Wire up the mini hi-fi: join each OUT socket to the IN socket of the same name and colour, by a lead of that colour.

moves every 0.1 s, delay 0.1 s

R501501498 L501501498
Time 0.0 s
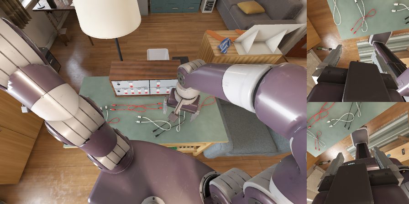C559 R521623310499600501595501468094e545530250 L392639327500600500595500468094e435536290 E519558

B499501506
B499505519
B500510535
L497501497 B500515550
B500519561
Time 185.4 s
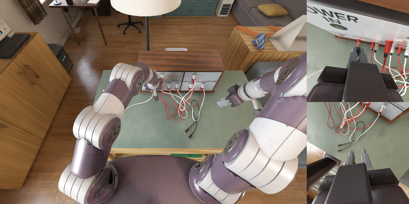C556 R580641345476593529577500564024e563541281 L496679395500591541600500501011e476578319 E500555

L498499502
R499500497 L498499501
L498500500
L498501500
L498500500
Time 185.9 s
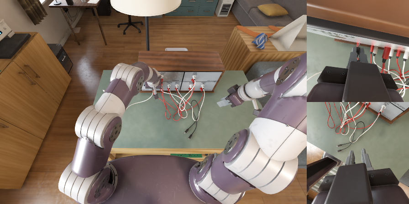C556 R580641345476593529577500564024e563541281 L496679397500591541600500500011e476579320 E500555

hold
hold
L498500501
L498500505
L498499507
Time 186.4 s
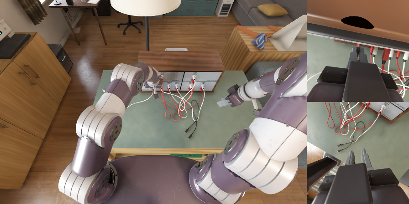C556 R580641345476593529577500564024e563541282 L496679399500591541600500500011e476580321 E500555

L498499508
L498499508
L498499508
L498499505
L498499504
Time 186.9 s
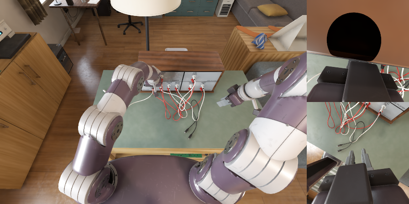C556 R580641345476593529577500564024e563541282 L496679401500592540600500500011e476582323 E500555

L498499501
L498499498
L498500496
L498500495
hold
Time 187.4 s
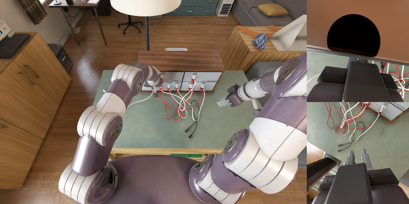C556 R580641345476593529577500564024e563541281 L496679400500591541600500500011e476581321 E500555

hold
L498499495500500501513
hold
hold
hold
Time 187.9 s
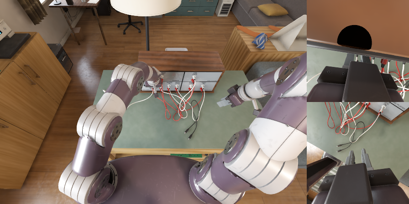C556 R580641345476593529577500564024e563541281 L496679400500591541600500500024e476580321 E500555

L498498496
L498491493
L498482486500499499500
L498472477
L491464475500496500500
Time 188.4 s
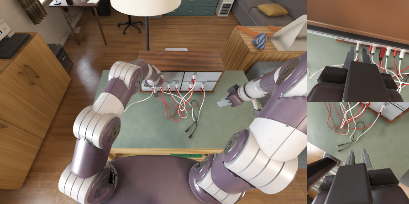C556 R580641345476593529577500564024e563541281 L496671395501591541600499501024e475572316 E500555

L478460479500491501500
L462467486500487501500
L447483492500485500500
L437494496500485500500
L434498497500486501500
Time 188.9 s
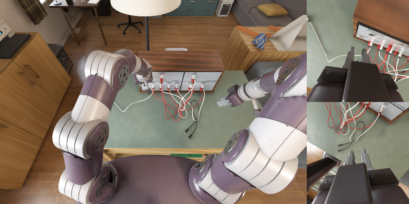C556 R580641345476593529576500564024e563541281 L475657390492591541598499522024e464559309 E500555

L434501496500486501500
L435502495500486501500
L437509496500485501500
L441519499500484501500
L446526505500483501500
